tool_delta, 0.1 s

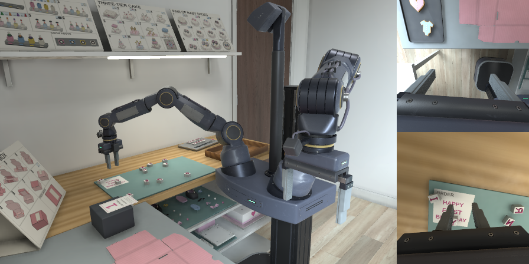R -440 459 1279, 0 100 0, 57 0 82, 36. L 225 287 516, 0 100 0, -58 0 82, 110. Base. Camera 1339, -1 23 97, 100 4 0

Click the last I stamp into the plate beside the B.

R507448516501500486500 L500500500500500500500 B500500500
